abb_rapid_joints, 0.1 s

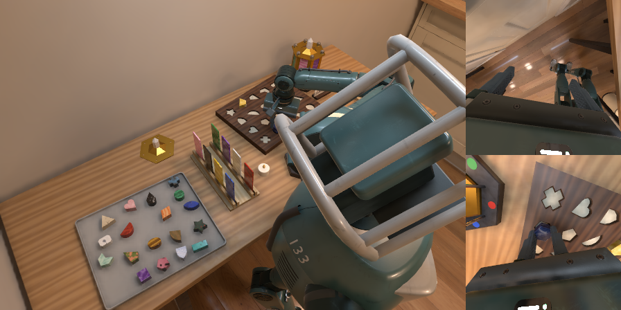R joints 99 136 -110 121 77 -81 -90, 131 -543 45, 1 0 -100, 98 -21 1, 29. L joints 5 104 9 127 110 -93 38, 311 362 233, 0 0 -100, 0 -100 0, 110. Torso joints 425. Base. Camera 208 295 922, 6 -62 -78, -99 -10 0
T_ROB_R: MoveAbsJ [98.5,135.6,-110.0,121.2,77.3,-80.8,-90.3], vmax, fine, tool0;
T_ROB_R: g_MoveTo 28.6;
T_ROB_L: MoveAbsJ [5.3,103.8,8.9,126.6,109.6,-92.9,37.6], vmax, fine, tool0;
T_ROB_L: g_MoveTo 110.0;
Set_torso [424.9];
Set_base [0.0,0.0,0.0];

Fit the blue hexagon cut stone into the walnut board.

T_ROB_R: MoveAbsJ [99.3,135.7,-111.3,121.0,76.5,-80.4,-90.2], vmax, fine, tool0;
T_ROB_R: g_MoveTo 0.4;
T_ROB_L: MoveAbsJ [5.2,103.8,8.9,126.7,109.5,-92.9,37.6], vmax, fine, tool0;
Set_base [-0.1,0.1,0.0];
